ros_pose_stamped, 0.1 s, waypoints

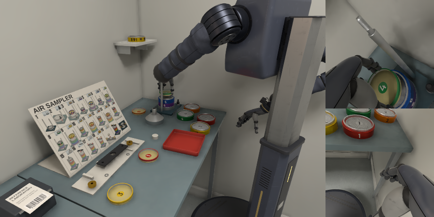R 150 -202 -13, -7 37 -93, 100 -3 -8, 96, tips 15 -12 123, 21 106 124, 4 106 125, -13 107 122, -28 104 102. L 624 7 129, 0 0 -100, -99 -13 0, 82, tips 16 0 124, 23 -96 126, 7 -97 125, -10 -43 55, -22 -42 51. Camera -404 827 572, 73 -56 -40, -61 -79 -1
right_pose: {position: {x: 0.1501, y: -0.2017, z: -0.0130}, orientation: {x: -0.708, y: -0.680, z: -0.106, w: 0.160}}
right_gripper: {position: 0.0960}
right_thumb: {thumb_x: 0.0149, thumb_y: -0.0121, thumb_z: 0.1231}
right_index: {index_x: 0.0211, index_y: 0.1057, index_z: 0.1242}
right_middle: {middle_x: 0.0040, middle_y: 0.1064, middle_z: 0.1253}
right_ring: {ring_x: -0.0125, ring_y: 0.1067, ring_z: 0.1216}
right_little: {little_x: -0.0282, little_y: 0.1044, little_z: 0.1022}
left_pose: {position: {x: 0.6243, y: 0.0065, z: 0.1290}, orientation: {x: -0.750, y: 0.661, z: 0.001, w: 0.000}}
left_gripper: {position: 0.0815}
left_thumb: {thumb_x: 0.0155, thumb_y: 0.0004, thumb_z: 0.1245}
left_index: {index_x: 0.0231, index_y: -0.0955, index_z: 0.1255}
left_middle: {middle_x: 0.0067, middle_y: -0.0967, middle_z: 0.1254}
left_ring: {ring_x: -0.0102, ring_y: -0.0433, ring_z: 0.0554}
left_little: {little_x: -0.0221, little_y: -0.0422, little_z: 0.0506}

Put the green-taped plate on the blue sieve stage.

right_pose: {position: {x: 0.1503, y: -0.2008, z: -0.0125}, orientation: {x: -0.708, y: -0.681, z: -0.109, w: 0.156}}
right_thumb: {thumb_x: 0.0149, thumb_y: -0.0120, thumb_z: 0.1231}
right_index: {index_x: 0.0211, index_y: 0.1056, index_z: 0.1243}
right_middle: {middle_x: 0.0039, middle_y: 0.1063, middle_z: 0.1253}
right_ring: {ring_x: -0.0126, ring_y: 0.1067, ring_z: 0.1216}
left_pose: {position: {x: 0.6244, y: 0.0068, z: 0.1260}, orientation: {x: -0.750, y: 0.661, z: -0.001, w: 0.001}}
left_gripper: {position: 0.0677}
left_thumb: {thumb_x: 0.0153, thumb_y: -0.0135, thumb_z: 0.1250}
left_index: {index_x: 0.0222, index_y: -0.0883, index_z: 0.1264}
left_middle: {middle_x: 0.0061, middle_y: -0.0901, middle_z: 0.1253}
left_ring: {ring_x: -0.0103, ring_y: -0.0436, ring_z: 0.0551}
left_little: {little_x: -0.0218, little_y: -0.0421, little_z: 0.0506}
